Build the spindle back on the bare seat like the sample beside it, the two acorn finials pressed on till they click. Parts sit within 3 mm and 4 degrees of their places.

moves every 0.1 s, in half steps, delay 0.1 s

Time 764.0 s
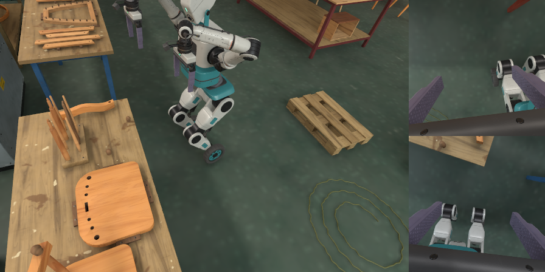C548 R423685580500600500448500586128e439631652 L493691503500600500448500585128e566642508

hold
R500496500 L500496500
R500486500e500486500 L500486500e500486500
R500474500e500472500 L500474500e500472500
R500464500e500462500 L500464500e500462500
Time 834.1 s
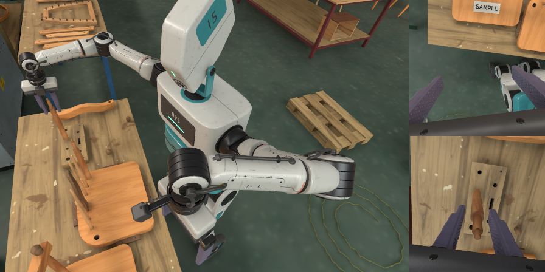C548 R342722470500600501593500537039e407649505 L502654304500600500438500579128e573604317

R500500500500500500472
hold
R500496500e499492498
R500474500
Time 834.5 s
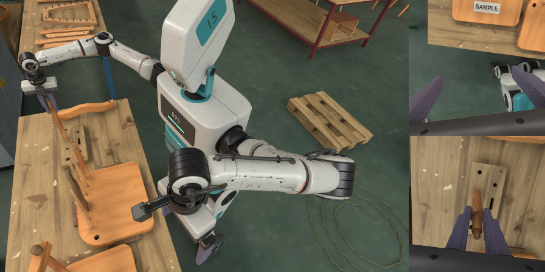C548 R342722470500600501593499537022e407649505 L502654304500600500438500579128e573604317

R499450498
R503442492
R508448480
R520468456
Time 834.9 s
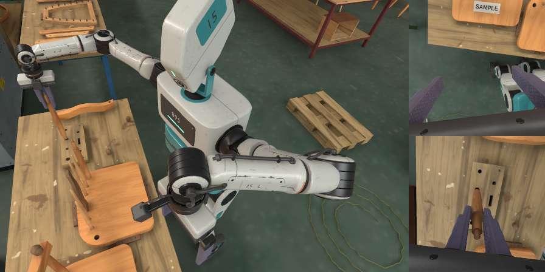C548 R342712469500600501593500537022e408646505 L502654304500600500438500579128e573604317

R530486431
R535496415
R540500406e488484472
R542500402
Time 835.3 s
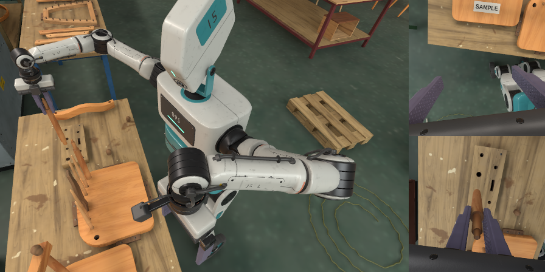C548 R349709453500600501593500537022e406645502 L502654304500600500438500579128e573604317

R542500402
R540500403
R541500405
R541500405e483484446
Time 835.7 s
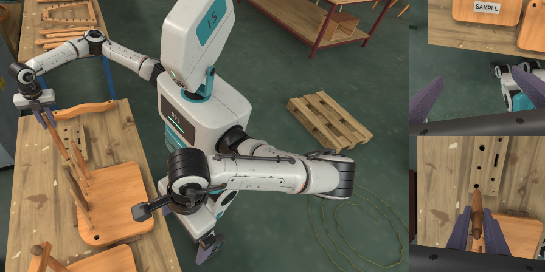C548 R358709432500600501593499537022e402641493 L502654304500600500438500579128e573604317

R541500405e485482440
R540500403e488486437
R540500403e490490431
R540498403e494486427
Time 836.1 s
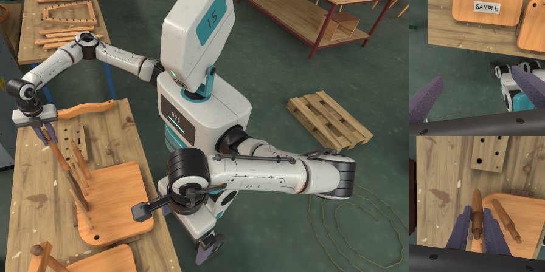C548 R367710410500600501593499537022e399638479 L502654304500600500438500579128e573604317

R542498402
R540500403
R541500405
R541500405
